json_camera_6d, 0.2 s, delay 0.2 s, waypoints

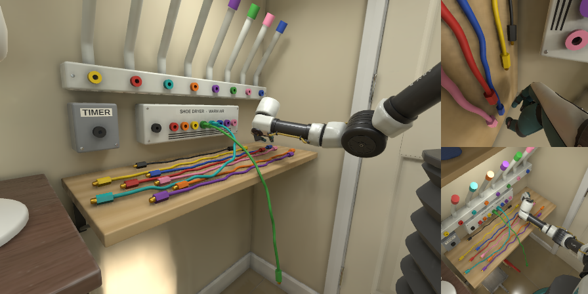R 211 -33 946, 61 49 62, -68 -7 73, 12, tips 15 28 124, 15 66 126, 6 43 74, -10 40 66, -21 39 59. Base. Camera 979, 3 -98 -20
{"arm": {"position": [0.211, -0.033, 0.946], "rotation": [-0.403, 0.870, -0.285, -0.678, -0.075, 0.731], "gripper": 0.012, "thumb": [0.015, 0.028, 0.124], "index": [0.015, 0.066, 0.126], "middle": [0.006, 0.043, 0.074], "ring": [-0.010, 0.040, 0.066], "little": [-0.021, 0.039, 0.059]}, "base": [0.000, 0.000, 0.000]}

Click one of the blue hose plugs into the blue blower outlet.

{"arm": {"position": [0.213, -0.003, 0.960], "rotation": [-0.406, 0.872, -0.275, -0.671, -0.081, 0.737], "gripper": 0.012, "thumb": [0.015, 0.028, 0.124], "index": [0.015, 0.066, 0.126], "middle": [0.006, 0.044, 0.074], "ring": [-0.010, 0.040, 0.066], "little": [-0.021, 0.039, 0.059]}, "base": [0.000, 0.000, 0.000]}
